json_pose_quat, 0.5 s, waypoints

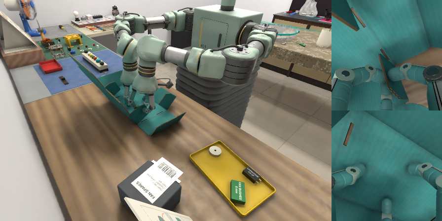R 522 -56 17, 0 1 -100, -4 100 1, 73, tips 0 -45 147, 39 22 146, -38 22 147. L 562 88 55, 17 1 -99, -3 100 0, 0, tips 0 11 132, 4 -4 132, -6 -4 131. Base. Camera 874 622 512, -50 -63 -60, -79 62 1
{"right": {"position": [0.522, -0.056, 0.017], "rotation": [0.001, -0.018, 1.000, 0.005], "gripper": 0.073, "thumb": [0.000, -0.045, 0.147], "index": [0.039, 0.022, 0.146], "middle": [-0.038, 0.022, 0.147]}, "left": {"position": [0.562, 0.088, 0.055], "rotation": [0.085, -0.016, 0.996, 0.001], "gripper": 0.000, "thumb": [0.000, 0.011, 0.132], "index": [0.004, -0.004, 0.132], "middle": [-0.006, -0.004, 0.131]}, "base": [0.000, 0.000, 0.000]}

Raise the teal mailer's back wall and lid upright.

{"right": {"position": [0.521, -0.057, 0.012], "rotation": [-0.002, -0.018, 1.000, -0.001], "gripper": 0.077, "thumb": [0.000, -0.044, 0.147], "index": [0.038, 0.027, 0.149], "middle": [-0.042, 0.025, 0.148]}, "left": {"position": [0.541, 0.086, 0.028], "rotation": [0.104, -0.017, 0.994, 0.000], "gripper": 0.018, "thumb": [0.000, -0.009, 0.115], "index": [-0.018, 0.010, 0.105], "middle": [0.018, 0.011, 0.105]}}
